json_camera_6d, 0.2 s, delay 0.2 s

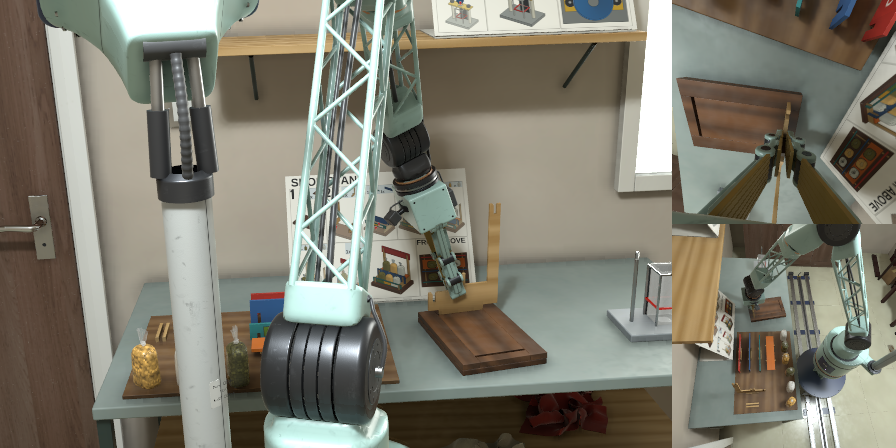R 246 129 1727, 35 86 36, -24 -29 93, 5. Base. Camera 743, -3 -95 -31
{"arm": {"position": [0.246, 0.129, 1.727], "rotation": [-0.905, 0.413, -0.100, -0.235, -0.292, 0.927], "gripper": 0.005}, "base": [0.000, 0.000, 0.000]}

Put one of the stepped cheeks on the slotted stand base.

{"arm": {"position": [0.246, 0.129, 1.730], "rotation": [-0.907, 0.409, -0.102, -0.236, -0.292, 0.927], "gripper": 0.000}, "base": [0.000, 0.000, 0.000]}
